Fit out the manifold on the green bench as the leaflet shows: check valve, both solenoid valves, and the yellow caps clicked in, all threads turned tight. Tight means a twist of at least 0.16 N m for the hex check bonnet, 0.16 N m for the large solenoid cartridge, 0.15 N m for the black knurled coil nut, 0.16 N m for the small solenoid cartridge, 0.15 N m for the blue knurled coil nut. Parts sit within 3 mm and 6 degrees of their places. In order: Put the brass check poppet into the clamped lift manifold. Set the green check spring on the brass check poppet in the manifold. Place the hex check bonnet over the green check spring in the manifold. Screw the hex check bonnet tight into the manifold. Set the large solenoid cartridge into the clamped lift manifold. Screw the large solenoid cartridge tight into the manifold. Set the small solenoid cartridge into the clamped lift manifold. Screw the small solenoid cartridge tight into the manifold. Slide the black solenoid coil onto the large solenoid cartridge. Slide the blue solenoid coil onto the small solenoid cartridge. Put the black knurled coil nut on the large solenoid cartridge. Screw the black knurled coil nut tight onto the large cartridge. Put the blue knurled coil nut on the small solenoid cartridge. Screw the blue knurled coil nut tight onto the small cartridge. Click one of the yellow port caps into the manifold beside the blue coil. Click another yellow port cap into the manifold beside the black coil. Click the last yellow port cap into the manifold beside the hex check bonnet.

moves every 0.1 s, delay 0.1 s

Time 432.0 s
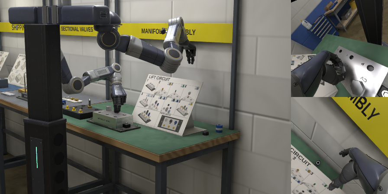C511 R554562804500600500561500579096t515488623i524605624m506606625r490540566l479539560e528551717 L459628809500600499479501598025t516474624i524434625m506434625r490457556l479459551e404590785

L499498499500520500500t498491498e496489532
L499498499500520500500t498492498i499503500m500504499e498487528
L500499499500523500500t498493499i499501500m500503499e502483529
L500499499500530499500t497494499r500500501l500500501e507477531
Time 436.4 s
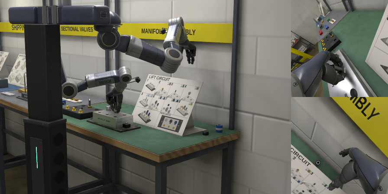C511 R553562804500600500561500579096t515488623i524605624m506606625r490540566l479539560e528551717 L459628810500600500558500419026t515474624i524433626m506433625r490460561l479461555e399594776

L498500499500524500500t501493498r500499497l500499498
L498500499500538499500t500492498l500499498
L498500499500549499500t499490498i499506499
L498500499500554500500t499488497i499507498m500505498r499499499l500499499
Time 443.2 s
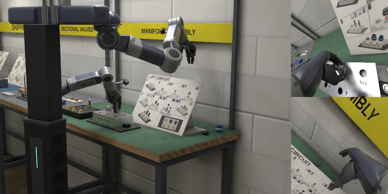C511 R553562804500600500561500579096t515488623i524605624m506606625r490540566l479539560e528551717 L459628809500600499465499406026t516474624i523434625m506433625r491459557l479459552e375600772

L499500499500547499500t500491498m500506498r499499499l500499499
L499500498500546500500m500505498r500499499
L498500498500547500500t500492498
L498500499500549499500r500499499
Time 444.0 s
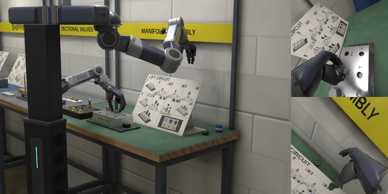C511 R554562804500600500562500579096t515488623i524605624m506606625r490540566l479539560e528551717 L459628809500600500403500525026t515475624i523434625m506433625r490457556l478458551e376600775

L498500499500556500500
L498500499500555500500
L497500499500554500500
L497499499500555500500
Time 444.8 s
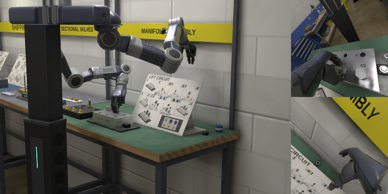C511 R554562804500600500562500579096t515488623i524605624m506606625r490540566l479539560e528551716 L459628809500600500531500595026t515475624i523434625m506433625r490457556l478458551e402582804

L498500501500532500500t500491498i500503499m500503499e514474518
L498500501500520500500t500496499i500502499m500502499
L498500500500505500500t501501500i499500500m500500499
L498499500500490499500t501502500i499499500m500499500
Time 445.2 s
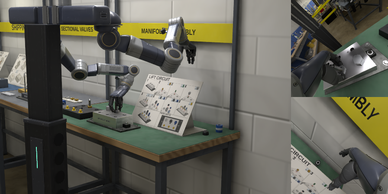C511 R554562804500600500562500579096t515488623i524605624m506606625r490540566l479539560e528551717 L459628809500600500571500570027t515475624i524434625m506433625r490457556l478458551e407573811

L498499500500478499500t501503500i500497500m500498500
L498500500500465499500t501504500i500496500m500496500e480512502
L498500499500454500500t501506500i500493500m500493500r500501502l500501501
L499500498500448500500t500504500i500494500m500494500r500502506l501502506
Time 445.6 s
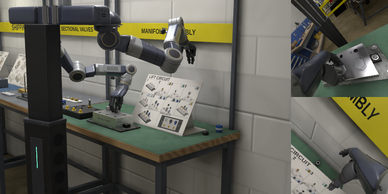C511 R553562804500600500561500579096t515488623i524605624m506606625r490540566l479539560e528551717 L459628810500600500547500588033t515479624i523431625m506430625r490457556l478458551e402576811

L499500498500446499500t499501500m500497500r500501504l500501504
L498499499500446499500r500502504l500501503
L498499499500446500500r500501505l501502503
L499499499500446500500
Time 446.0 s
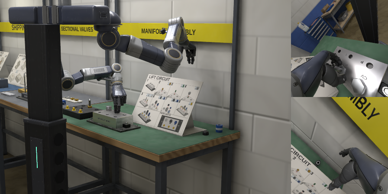C511 R553562804500600500561500579096t515488623i524605624m506606625r490540566l479539560e528551716 L459629809500600500469500595042t515482624i523425625m506425625r490459560l478460555e386589804

L499499499500446500500
L499500499500446500500r500500502l500500501
L499500499500447500500
L499500499500447500500l500499501
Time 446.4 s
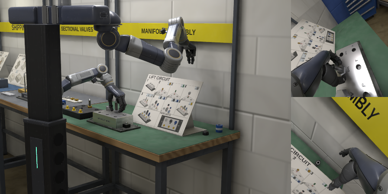C511 R553562804500600500561500579096t515488623i524605624m506606625r490540566l479539560e528551717 L459629809500600500409500542042t515482624i523425625m506425625r490460565l479462558e374598784

L499500499500448500500
L500500499501451500500l500499501
L500500499501454500500
L500500499501455500500
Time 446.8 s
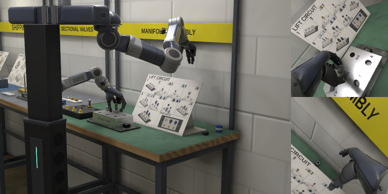C511 R553562804500600500561500579096t515488623i524605624m506606625r490540566l479539560e528551717 L459628809500600499406500466042t515482624i523425625m506425625r490460566l479461559e368601769

L500500499500454501500
L500500499500453501500
L500500500501451501500
L500500500501448501500
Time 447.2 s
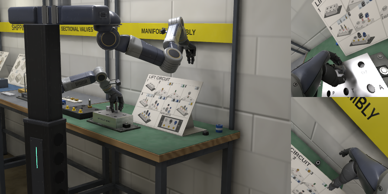C511 R553562804500600500561500579096t515488623i524605624m506606625r490540566l479539560e528551717 L459628809500600499450499413042t515482624i523425625m506425625r490460566l479461559e371600773

L499500500500446501500
L499499499500447501500t500497500i501503500m500503500
L499499498500460501500t500495500i501505500m500505500
L499499499500475501500m500505500
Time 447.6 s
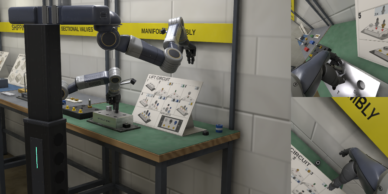C511 R554562804500600500561500579096t515488623i524605624m506606625r490540566l479539560e528551717 L459629810501600500527500404041t515481624i523425625m506425625r490460566l479461559e389596783

L498499500499483500500t500496500i500505500m500505500e518495494
L498498500499485500500t501500500i499500500m500501500e517498480
L498500499500490501500t501495499i499502499m500502499r500499499l500500499
Lt501489498i499504499m500503499r500500497l501500497e506499492
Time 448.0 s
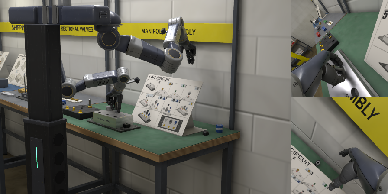C511 R553562804500600500561500579096t515488623i524605624m506606625r490540566l479539560e528551717 L459628810501600500556500417032t515478625i524431625m506431625r490460566l479461559e398594779

Lt501484496i499508498m500507497
Lt501490498i500504500m500504499r500500497
Li500504499m500504499r500500497l501500498
L498499500t500491498r500500497l500500498
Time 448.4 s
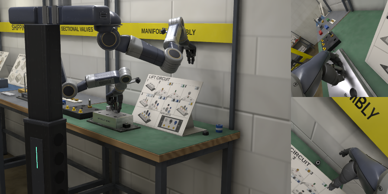C511 R554562804500600500562500579096t515488623i524605624m506606625r490540566l479539560e528551717 L459629809500600500558500419027t516474624i523433625m506433624r490460563l479461557e399594777

L498499500500505500500t500488498i499505499m500505499r500500497l500500498
L498499500500516500500t500488497r500500497l500500498
L498500500500530500500t500487497l500499498
L498500500500544499500t500485496i500506499m500506498r500499498l500499498
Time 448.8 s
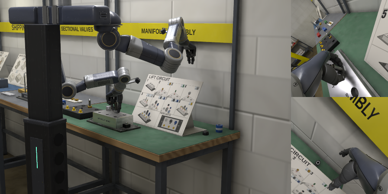C511 R554562804500600500561500579096t515488623i524605624m506606625r490540566l479539560e528551717 L459628809500600500549500413027t516475624i523433625m506433625r490460560l479461554e396595777

L498500499500552499500r500499498l500499498
L498500499500554500500
L498500499500553500500r499499499l500499499
L498500499500551499500
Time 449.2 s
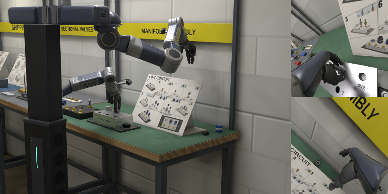C511 R553562804500600500561500579096t515488623i524605624m506606625r490540566l479539560e528551717 L459629809500600500479499402026t516474624i524433625m507433625r491459557l479459552e378600773

L498500499500549499500
L499500500500547499500t500487497r500498499
L499500500500546499500
L498500500500547499500
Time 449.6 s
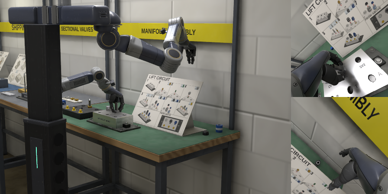C511 R553562804500600500561500579096t515488623i524605624m506606625r490540566l479539560e528551717 L459629809499600500418499442026t516474624i524434625m507433625r490458557l478459551e368601767

L498500500500549499500
L499500500500551500500
L499500500500553500500t500488497
L499500499499555500500
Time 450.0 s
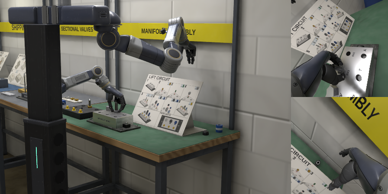C511 R554562804500600500562500579096t515488623i524605624m506606625r490540566l479539560e528551717 L459629809500600501401500511026t516474624i524434625m507433625r490457556l478459551e373601773

L499500499499555500500m500505498
L499500500499555500500
L498500499500555500500
L499499499500556500500
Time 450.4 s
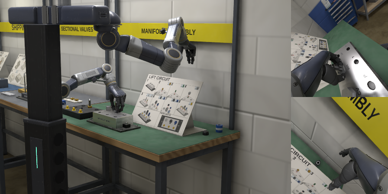C511 R553562804500600500561500579096t515488623i524605624m506606625r490540566l479539560e528551717 L459629809500600500441500580026t516475624i524434625m507433625r490457556l478459551e386595790

L499499499500556501500
L499500499500552501500t501486497
L499499499500548500500e529473519
L499499499500544500500e522471521
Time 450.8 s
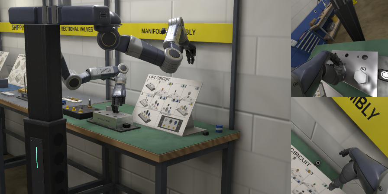C511 R554562804500600500561500579096t515488623i524605624m506606625r490540566l479539560e528551717 L459629809500600500518500598026t516475624i524434625m507433624r490457556l478459551e400584803

L498499499500538500500e518472520
L498500500500530500500t499490498i499504499m500504499e514477515
L498500499500516500500t500497500i500501500m500501500
L498499499500501500500t500501500i500499500m500499500
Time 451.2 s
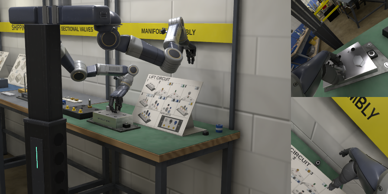C511 R554562804500600500562500579096t515488623i524605624m506606625r490540566l479539560e528551716 L459629810500600500569500573026t516475624i524434625m507433624r490457556l478459551e407573811

L498499499500487500500t500502500i500498500m500498500
L498500500500475500500t500503500i500497500m500496500
L498500500500461500500t500504500i500496500m500495500
L498500499500451500500t500504500i500492500m500495500r500501502l500501502
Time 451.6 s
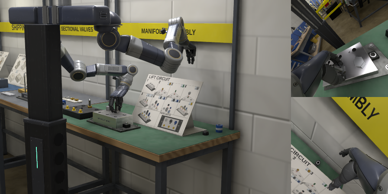C511 R554562804500600500561500579096t515488623i524605624m506606625r490540566l479539560e528551717 L459629809500600500556500583031t516477625i524432625m507431625r490457556l478459551e404575811

L498499499500447500500t499503500m500496500r500502506l501502505e463526491
L498499499500446499500i500496500r500501504l500501504
L498499499500446499500r500501503
L499500499499446500500i500501500r500500502l500500502
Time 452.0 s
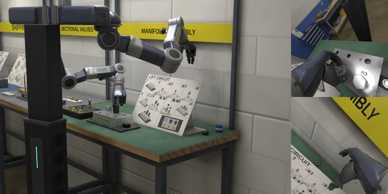C511 R553562804500600500561500579096t515488623i524605624m506606625r490540566l479539560e528551717 L459629809500600500483500598041t516481625i524424625m507426625r490459561l479460555e389586806

L499500499499446500500
L499500499500447500500r500500502
L499499499501447500500r500500502l500500502
L499499499500446500500r500500502
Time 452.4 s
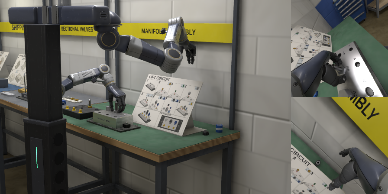C511 R553562804500600500562500579096t515488623i524605624m506606625r490540566l479539560e528551717 L459629809500600499416500555041t516482625i524425625m507425625r490459563l478460557e376597788

L499500499500447500500r500500502
L499500499501449500500l501500501
L500500499501452500500r500501501
L500500499500454500500r500501501
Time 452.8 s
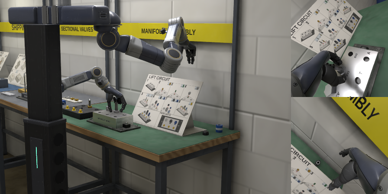C511 R553562804500600500561500579096t515488623i524605624m506606625r490540566l479539560e528551717 L459629809500600499403500478041t516482625i524425625m507425625r490459565l478460559e368601770

L500500499500455501500
L500501499500455501500
L500501499501453501500
L500500499501449501500
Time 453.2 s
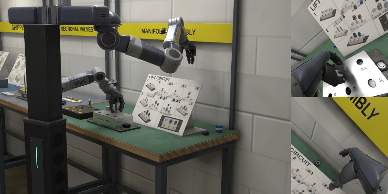C511 R553562804500600500561500579096t515488623i524605624m506606625r490540566l479539560e528551717 L459629809500600499439499421041t516482625i524425625m507425625r490460566l479460559e369601771

L500499500500447500500
L499499500500446500500
L499499499500450501500t499494500i500505500m500504501
L499499498500465502500
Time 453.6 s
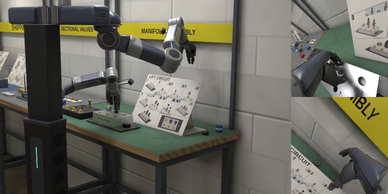C511 R554562804500600500561500579096t515488623i524605624m506606625r490540566l479539560e528551717 L459629810502600500513500401041t516482625i524425625m507425625r490460566l479460559e385598782

L499499499499478501500i500505500m500505500
L498499500499484500500t500495500i499505500m500506500e517495492
L498499500499486500500t501496499i499502500m500503499e515498480
Lt501490498i499504499m499504499r500499498l500500498
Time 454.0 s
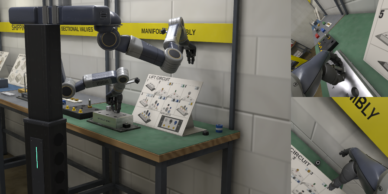C511 R554562804500600500561500579096t515488623i524605624m506606625r490540566l479539560e528551717 L459629810501600500552500415030t515476625i524431625m507431625r490460566l479460559e396594782

L498500499500498501500t501487497i499505499m499505498r500500497
Lt501488497i499507498l501500497
Lt501487497i499508498m500507498r500500497
L498499499500503500500t501486497r500500497l501499498
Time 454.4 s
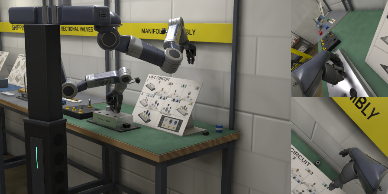C511 R554562804500600500562500579096t515488623i524605624m506606625r490540566l479539560e528551717 L459629809500600500558500419027t515474624i523432625m506432625r490460563l479460557e399594778

L498499499500513500500r500500497l500500498
L498500499500525499500t501486496i499508498r500500497l500500498
L498500499500539499500t500487497l500500498
L498500499500550500500t500488497i499507499m500505498r500499497l500499498
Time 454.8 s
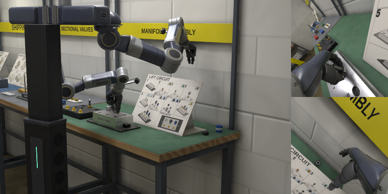C511 R554562804500600500561500579096t515488623i524605624m506606625r490540566l479539560e528551717 L459629809500600500541500409026t515473624i524432625m506433625r490460560l479460554e394596778

L498500499500554500500t499489497l500499498
L498500499500554499500t499490498i499506499
L498500499501552499500m500504499r499499499l500499499
L498500499501549499500t498492498l500499499
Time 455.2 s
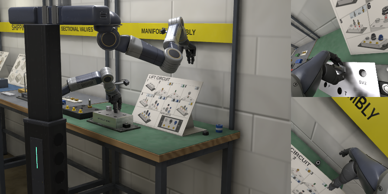C511 R553562804500600500561500579096t515488623i524605624m506606625r490540566l479539560e528551717 L459629809500600499465499406026t516473624i524432626m506433625r490459557l479459552e375601773

L498500499500547499500i500506499m500504499
L498500500500546499500t498493498i500505499m500504499r500499499
L498500500500547499500r500498499
L498500500500548500500t499494499r500499500
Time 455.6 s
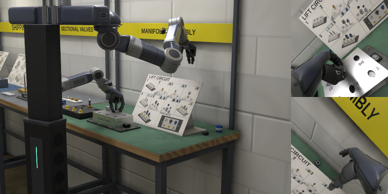C511 R554562804500600500561500579096t515488623i524605624m506606625r490540566l479539560e528551717 L459629809500600500412500452026t515473624i524432626m506432625r490458557l478458551e368601767

L498500500500550500500
L498500500499553500500
L498500500499554500500
L498500500499555500500
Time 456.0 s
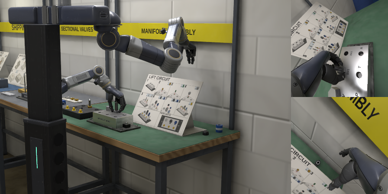C511 R554562804500600500562500579096t515488623i524605624m506606625r490540566l479539560e528551717 L459629809499600501403499525026t515474625i524432626m506432625r490457557l478458551e375600776

L499500500499556500500i499503499m500503499l500501501
L499500500499555500500
L499499500499555500500t499494498m500502499r500500501e536475535
L499499500499555500500t499493498l501500501
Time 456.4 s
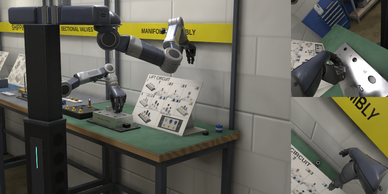C511 R553562804500600500561500579096t515488623i524605624m506606625r490540566l479539560e528551717 L459629809500600501453499588026t515474625i524432625m506433625r490457557l478459552e387593794

L499499500499554501500t499492498i499504499m500503499
L499499500500551501500t499489498i499505499m500505499l501500500
L499499499500547500500t500485496i499508498m500507498r500500499l500500499e526471520
L499499499500541500500e520471521
